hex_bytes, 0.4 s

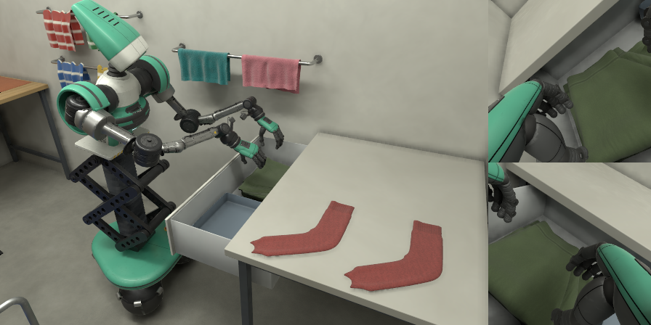R 12 812 1412, 13 96 26, 97 -7 -24, 59, tips 15 10 124, 21 84 125, 4 84 125, -13 85 122, -28 86 109. L 95 809 1564, 3 100 -1, -88 3 47, 60, tips 15 -9 124, 21 -84 125, 4 -84 125, -12 -84 122, -27 -86 110. Base. Camera 976, -2 50 87, 100 4 0

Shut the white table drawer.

80C82168F69F7B577F6EF8018178008007E28008007F18008007E68007FF7F47FB8627D269F96D8077FE7B28017C480080082E80080081E80080180C800801811800800800800
